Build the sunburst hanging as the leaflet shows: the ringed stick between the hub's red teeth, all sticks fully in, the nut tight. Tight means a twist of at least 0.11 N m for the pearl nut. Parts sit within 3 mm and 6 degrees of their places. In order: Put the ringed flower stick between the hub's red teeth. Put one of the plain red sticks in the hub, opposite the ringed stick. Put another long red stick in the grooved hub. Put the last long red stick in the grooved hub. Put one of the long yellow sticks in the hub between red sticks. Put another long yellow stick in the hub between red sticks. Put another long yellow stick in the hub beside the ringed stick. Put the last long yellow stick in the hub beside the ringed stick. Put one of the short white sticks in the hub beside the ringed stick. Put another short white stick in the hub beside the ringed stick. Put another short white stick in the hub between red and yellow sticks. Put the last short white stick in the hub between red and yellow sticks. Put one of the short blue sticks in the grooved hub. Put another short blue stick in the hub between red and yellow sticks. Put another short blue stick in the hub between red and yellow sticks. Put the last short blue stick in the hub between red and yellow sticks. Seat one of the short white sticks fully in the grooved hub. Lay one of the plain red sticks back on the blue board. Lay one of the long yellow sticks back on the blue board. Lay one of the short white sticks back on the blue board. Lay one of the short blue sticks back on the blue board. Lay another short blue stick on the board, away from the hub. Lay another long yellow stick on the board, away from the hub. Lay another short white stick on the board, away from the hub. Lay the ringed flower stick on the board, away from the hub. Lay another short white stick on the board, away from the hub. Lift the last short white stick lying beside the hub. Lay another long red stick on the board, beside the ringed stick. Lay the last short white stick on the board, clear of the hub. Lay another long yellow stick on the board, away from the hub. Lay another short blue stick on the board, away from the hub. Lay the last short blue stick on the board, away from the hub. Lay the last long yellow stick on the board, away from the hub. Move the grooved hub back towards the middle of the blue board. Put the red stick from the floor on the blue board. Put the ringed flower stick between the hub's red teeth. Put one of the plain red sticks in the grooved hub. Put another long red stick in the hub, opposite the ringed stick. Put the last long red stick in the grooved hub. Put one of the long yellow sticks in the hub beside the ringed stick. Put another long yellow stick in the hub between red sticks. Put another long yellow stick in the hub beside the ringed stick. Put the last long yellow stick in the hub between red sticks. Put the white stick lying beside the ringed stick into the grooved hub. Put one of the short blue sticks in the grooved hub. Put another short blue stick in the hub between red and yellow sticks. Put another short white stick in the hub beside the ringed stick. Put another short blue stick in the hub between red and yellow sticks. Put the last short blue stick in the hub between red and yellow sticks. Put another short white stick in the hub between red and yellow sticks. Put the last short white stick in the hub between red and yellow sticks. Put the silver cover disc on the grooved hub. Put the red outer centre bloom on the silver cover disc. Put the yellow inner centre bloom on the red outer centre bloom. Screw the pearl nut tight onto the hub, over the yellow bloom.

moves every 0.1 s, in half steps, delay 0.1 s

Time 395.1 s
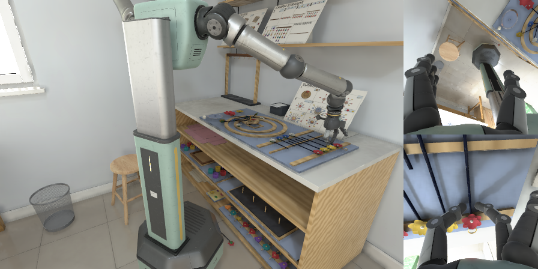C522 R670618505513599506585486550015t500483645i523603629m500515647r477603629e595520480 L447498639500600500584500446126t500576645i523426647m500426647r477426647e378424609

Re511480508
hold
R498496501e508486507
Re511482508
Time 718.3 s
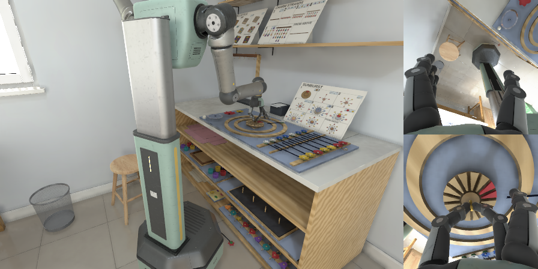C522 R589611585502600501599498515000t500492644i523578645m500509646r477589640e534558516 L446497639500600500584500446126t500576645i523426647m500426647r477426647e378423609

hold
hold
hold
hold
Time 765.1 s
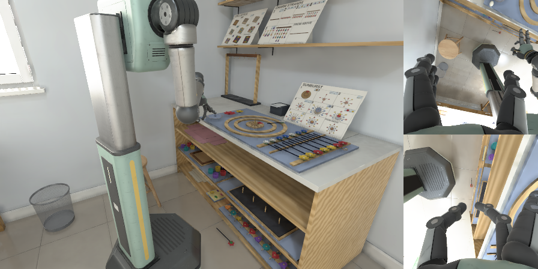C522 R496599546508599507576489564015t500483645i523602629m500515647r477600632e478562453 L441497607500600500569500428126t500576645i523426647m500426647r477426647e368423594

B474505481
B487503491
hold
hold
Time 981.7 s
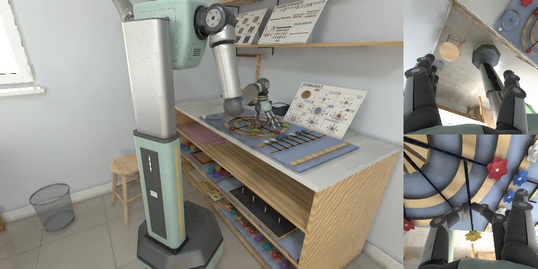C522 R586608552508599490560487421000t500489645i523587641m500507646r477578645e540560478 L445498640500600500585500447126t500576645i523426647m500426647r477426647e377424610

R443498614502574499500
R443498614503574501500
R443496609503574501500
R445496601502568499500
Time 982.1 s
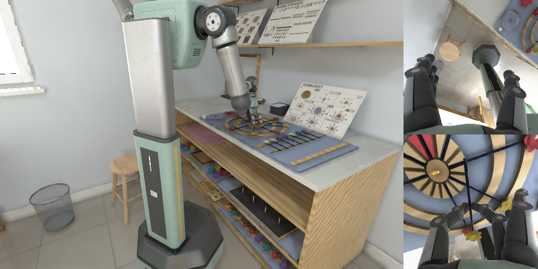C522 R573608577501599488508488401000t500489645i523587641m500507646r477578645e547559499 L445498640500600500585500447126t500576645i523426647m500426647r477426647e377424610

R453500586500558500500
R462518568500546500500
R471532550502536499500
R483528529503522501500
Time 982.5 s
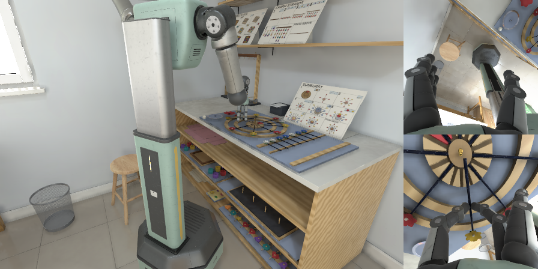C522 R566612590498599488478487403000t500489645i523587641m500507646r477578645e543558515 L445498640500600500585500447126t500576645i523426647m500426647r477426647e377424610

R491516513503510501500
R497506504502504499500
hold
hold
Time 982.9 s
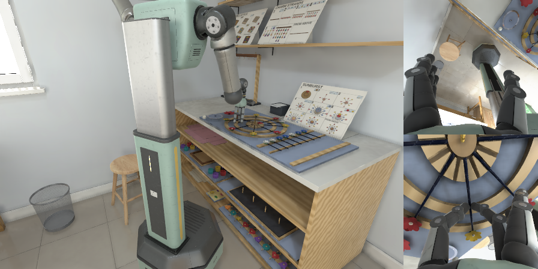C522 R565614592497599489473488404000t500489645i523587641m500507646r477578645e540558517 L445498640500600500585500447126t500576645i523426647m500426647r477426647e377424610

hold
R499508498
R499516498
R498518496
R500514496
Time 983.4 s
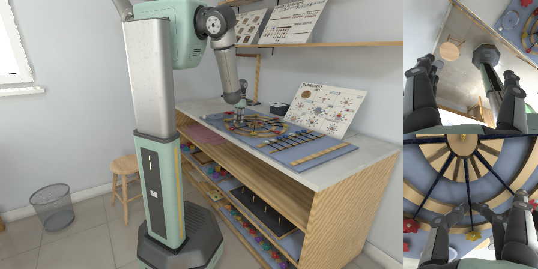C522 R564617592497599489473488404000t500489645i523587641m500507646r477578645e538558518 L445498640500600500585500447126t500576645i523426647m500426647r477426647e377424610

R501510497
R501506497
R503502496
R506500495
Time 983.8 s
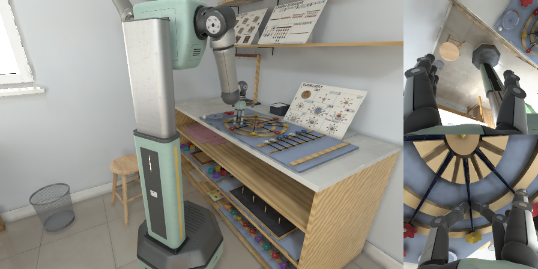C522 R564619592497599489473488404000t500489645i523587641m500507646r477578645e537558518 L445498640500600500585500447126t500576645i523426647m500426647r477426647e377424610

hold
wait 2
Rt500503499i500501499m500496499
Rt500501500i500501500m500499500
Rt500499500m500501500
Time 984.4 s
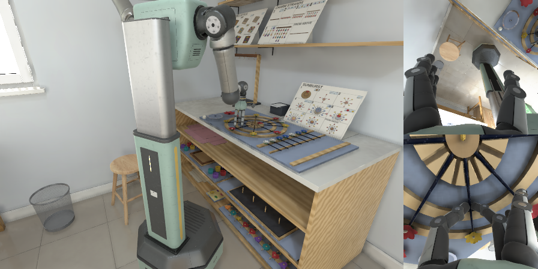C522 R565619592497599489473488404001t500489645i523586642m500508647r477578645e537558518 L445498640500600500585500447126t500576645i523426647m500426647r477426647e377424610

Rt500499500i500501499
R501500497t500498500m500501500
hold
Rt500494500i500502499m500505500r500502499
Rt500494500i500508495m500507500r500513493
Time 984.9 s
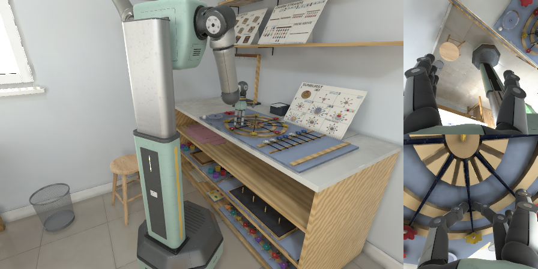C522 R565619592497599489473488404008t500485645i523588641m500511647r477579645e537558518 L445498640500600500585500447126t500576645i523426647m500426647r477426647e377424610

Rt500494500i500512492r500518489
Rt500495500i500508494r500518488
Rt500496500i500505496m500502500r500513491
Ri500504497r500508493
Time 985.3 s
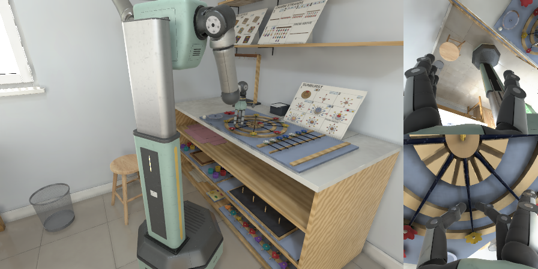C522 R565619592497599489473488404017t500481645i523595635m500516647r477597633e537558518 L445498640500600500585500447126t500576645i523426647m500426647r477426647e377424610

R501492497r500505496
R499480498t500498501i500504497
R504464498t500501500i500504496
R513452498498498501500t500502500i500504496
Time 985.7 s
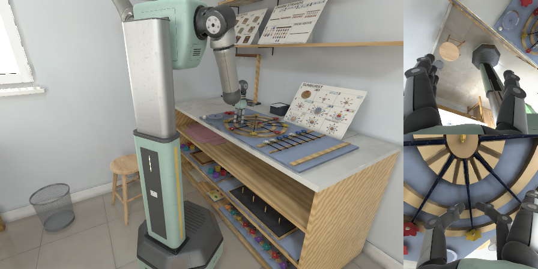C522 R565615592498599489473488404019t500479645i523599632m500516647r477602629e540558517 L445498640500600500585500447126t500576645i523426647m500426647r477426647e377424610

R533450499498494501500
R561456496496490502500t500502500i500502498
R587468495495486503500
R609482495492480502500
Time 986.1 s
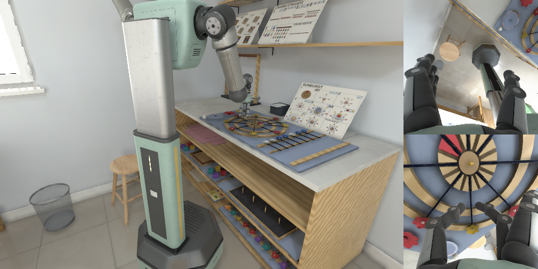C522 R581605591498599485482485403017t500481645i523597634m500516647r477602629e549554520 L445498640500600500585500447126t500576645i523426647m500426647r477426647e377424610

R618492495492478502500i500505495
R623496495494478501500
R622504493493478499500
R622514493493478499500
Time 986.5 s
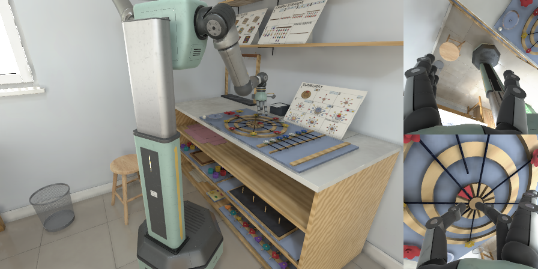C522 R604605590499598479497479402017t500482645i523598633m500516647r477602629e557547529 L445498640500600500585500447126t500576645i523426647m500426647r477426647e377424610

R614522495493478499500
R596530495495480498500
R576530496496486497500
R547522496498490496500
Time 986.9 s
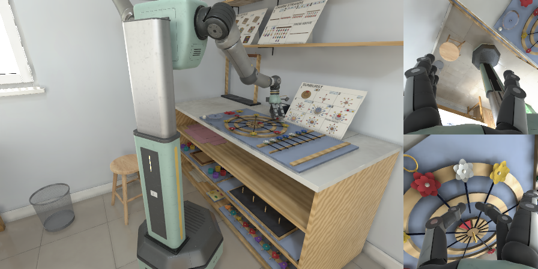C522 R626611590502596474510474404017t500482645i523598633m500516647r477602629e565532542 L445498640500600500585500447126t500576645i523426647m500426647r477426647e377424610

R521512498
hold
hold
hold
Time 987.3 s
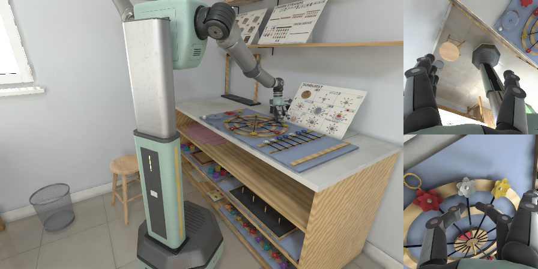C522 R629613590504596474512474404017t500482645i523598633m500516647r477602629e567528544 L445498640500600500585500447126t500576645i523426647m500426647r477426647e377424610

hold
hold
hold
R497496495
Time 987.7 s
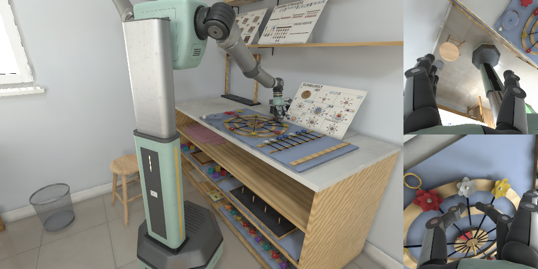C522 R629613590504596474512474404017t500482645i523598633m500516647r477602629e567528544 L445498640500600500585500447126t500576645i523426647m500426647r477426647e377424610

R496496493
hold
hold
R499510498t500501500m500499500
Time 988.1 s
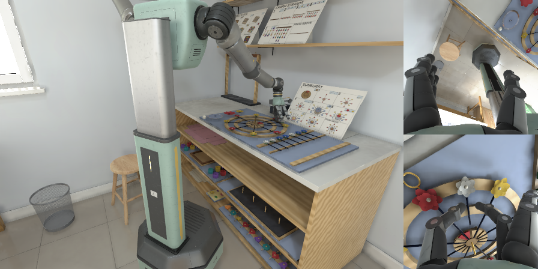C522 R629613589504596474512474404017t500482645i523598633m500516647r477602629e567529543 L445498640500600500585500447126t500576645i523426647m500426647r477426647e377424610

R500522500500498500500t500505500m500495500
R499522503e521450525
R497516499t500505500m500495500e524454517
R497506495t500505500m500495500e515474508
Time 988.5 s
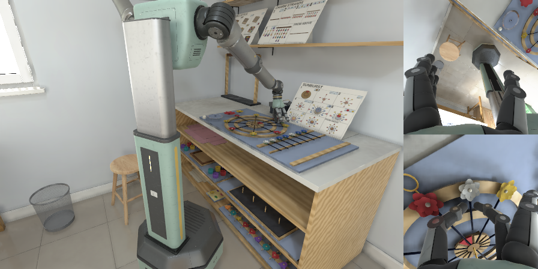C522 R629618590504596473513473405008t500486645i523598633m500512647r477602629e570520548 L445498640500600500585500447126t500576645i523426647m500426647r477426647e377424610

Rt500505500m500495500
R496498493t500504500m500495500
Rt500499500m500498499
Rt500502499i500504497m500494497r500498501
Rt500505498i500500499m500489495r500494505
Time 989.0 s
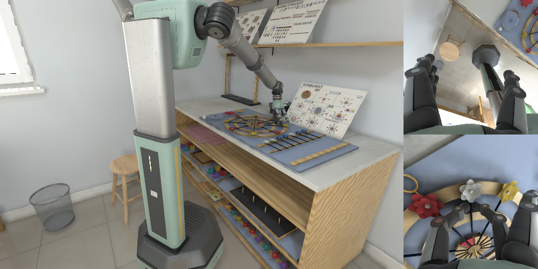C522 R629618590504596474513473404002t500489645i523598633m500509647r477602629e571519548 L445498640500600500585500447126t500576645i523426647m500426647r477426647e377424610

Ri500496503m500490496r500494505
Rt500506498i500494505r500494505
Ri500494505r500494505
Ri500493505r500493505
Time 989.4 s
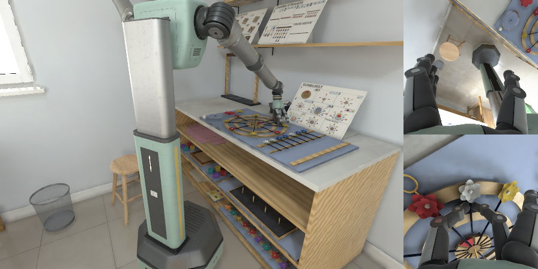C522 R629618590504596474513474404000t500490645i523596635m500508646r477596635e571519548 L445498640500600500585500447126t500576645i523426647m500426647r477426647e377424610

Rr500493504
R497490495i500495503r500493504e493520490
R497482495i500495503r500493504e486540480
R495474494i500495503r500493504e484544477
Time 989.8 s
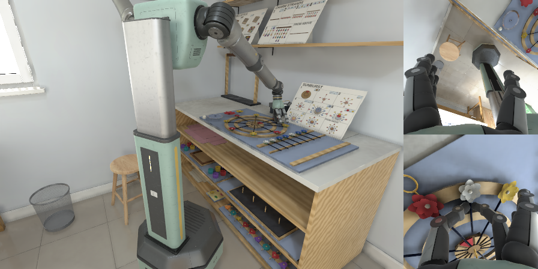C522 R629617590504596474513474404000t500490645i523588640m500508647r477587641e569524545 L445498640500600500585500447126t500576645i523426647m500426647r477426647e377424610

R493468495i500495503r500493504e486540476
R485468492504502500500e482546469
R473472491507502501500r500496502e476554461
R463484489510502502500e472552458
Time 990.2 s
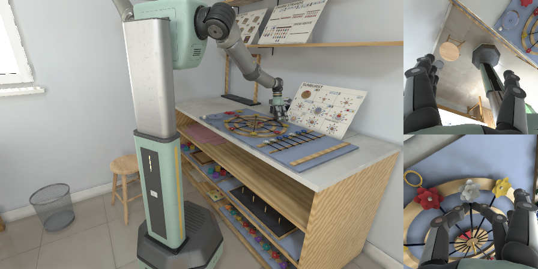C522 R627612590504597476512476404000t500490645i523584643m500508647r477581644e564537537 L445498640500600500585500447126t500576645i523426647m500426647r477426647e377424610

R461498488513502503500
R459508489513502503500
R462514490512502501500
R471514492509500500500
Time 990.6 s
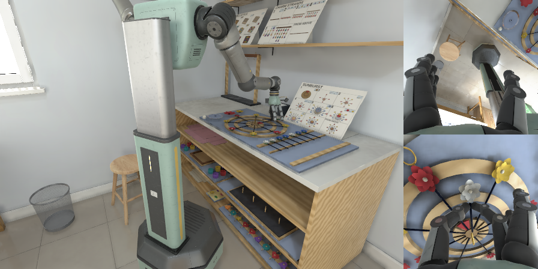C522 R617612588502599486511486402000t500490645i523583643m500508647r477579645e557547528 L445498640500600500585500447126t500576645i523426647m500426647r477426647e377424610

R483510493505500502500
hold
hold
R499498498
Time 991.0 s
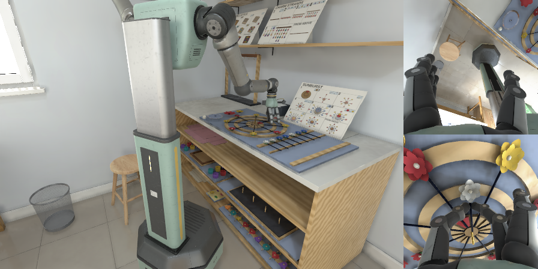C522 R615614587501599488511488401000t500490645i523583643m500508647r477579645e555549527 L445498640500600500585500447126t500576645i523426647m500426647r477426647e377424610

hold
R499500498
R496508502
R495516503500498500500
R496518500
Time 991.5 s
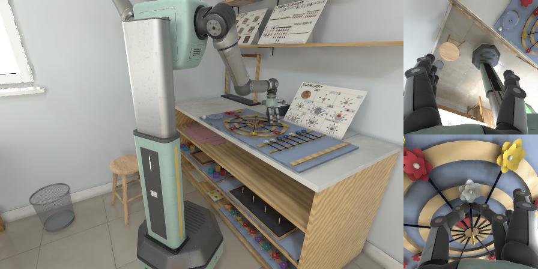C522 R614615588501599488512488401000t500490645i523583643m500508647r477579645e554549527 L445498640500600500585500447126t500576645i523426647m500426647r477426647e377424610

R499514498
R499510498
R499506498
R494504496
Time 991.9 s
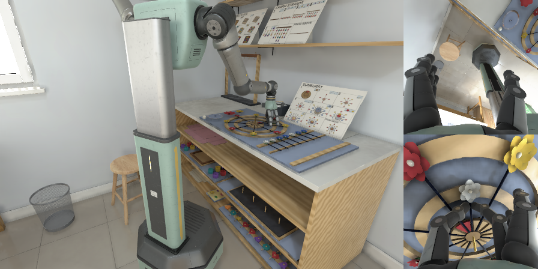C522 R614618588501599488512488401000t500490645i523583643m500508647r477579645e554548528 L445498640500600500585500447126t500576645i523426647m500426647r477426647e377424610

R491500496
hold
hold
hold
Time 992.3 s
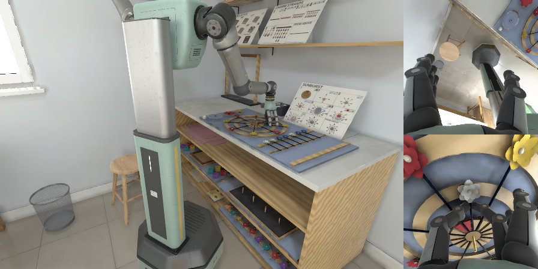C522 R613619588501599488512488401000t500490645i523583643m500508646r477579645e553549527 L445498640500600500585500447126t500576645i523426647m500426647r477426647e377424610

hold
hold
R502500499
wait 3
Rt500503499m500496498
Rt500499500m500499500
Rm500501500
Rt500499500
Rt500499500m500501500
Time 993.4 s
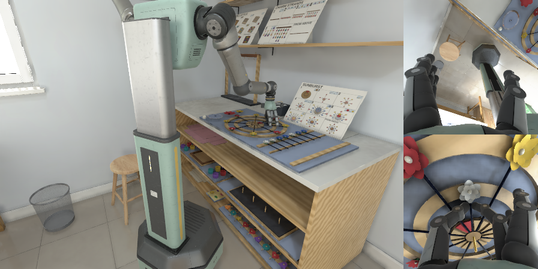C522 R613619588501599488512488401004t500488645i523583643m500510647r477579645e553549528 L445498640500600500585500447126t500576645i523426647m500426647r477426647e377424610

Rt500498500m500501500
Rt500494500i500501499m500505500r500502499
Rt500491500i500510494m500507500r500512493
Rt500491500i500515490r500518489
Rt500492500i500515489r500518488
Ri500510492r500512491
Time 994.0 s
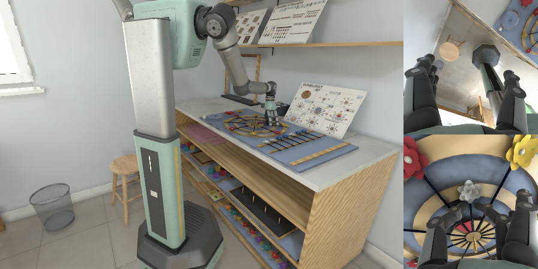C522 R613619588501599488512488401016t500482644i523594637m500516647r477591638e553549528 L445498640500600500585500447126t500576645i523426647m500426647r477426647e377424610

Rt500495501i500507494r500508494
R499496498r500505496
R499486498t500497501
R503474496500498500500t500501501i500503497
